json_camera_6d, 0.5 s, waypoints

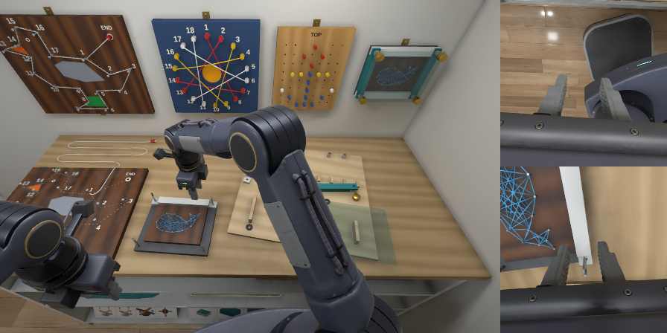R -170 77 769, -1 68 73, 13 -73 68, 34. L -271 230 444, 0 68 73, 100 4 -4, 40. Base. Head -16 47. Camera 703, 0 -68 -73
{"right": {"position": [-0.170, 0.077, 0.769], "rotation": [-0.991, -0.102, 0.082, 0.130, -0.725, 0.676], "gripper": 0.034}, "left": {"position": [-0.271, 0.230, 0.444], "rotation": [0.059, -0.730, 0.681, 0.998, 0.043, -0.039], "gripper": 0.040}, "base": [0.000, 0.000, 0.000], "head": [-0.287, 0.822]}

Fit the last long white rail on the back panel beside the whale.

{"right": {"position": [-0.116, 0.038, 0.792], "rotation": [-0.773, -0.470, 0.426, 0.634, -0.565, 0.528], "gripper": 0.034}, "left": {"position": [-0.271, 0.229, 0.445], "rotation": [0.059, -0.730, 0.681, 0.998, 0.044, -0.038], "gripper": 0.040}, "base": [0.000, 0.000, 0.000], "head": [-0.287, 0.822]}
